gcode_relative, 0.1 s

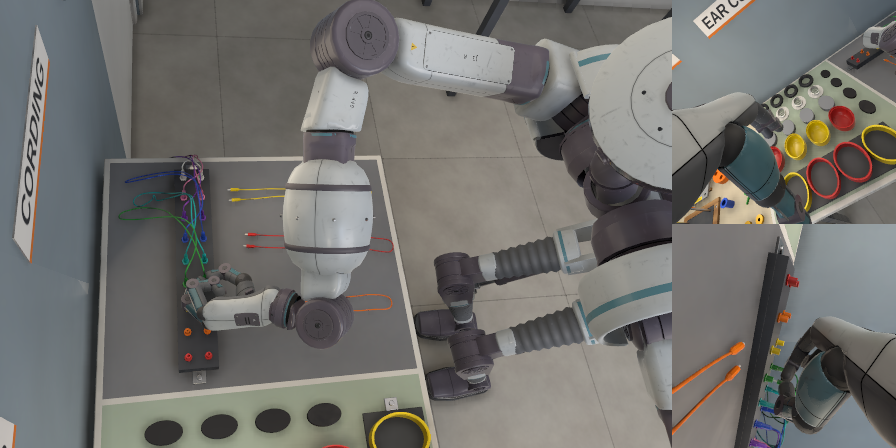R 807 27 54, 41 -83 -38, 90 43 3, 0, tips 24 47 133, 28 68 135, 9 55 81. L 435 518 253, 0 0 -100, -100 0 0, 119, tips 21 14 152, 30 -130 154, 6 -130 154. Base. Camera 805 437 1068, -22 -44 -87, -98 11 19

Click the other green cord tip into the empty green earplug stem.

T1 G91 G1 X0.0 Y0.0 Z0.0 A0.0 B0.0 C0.0 S0.3
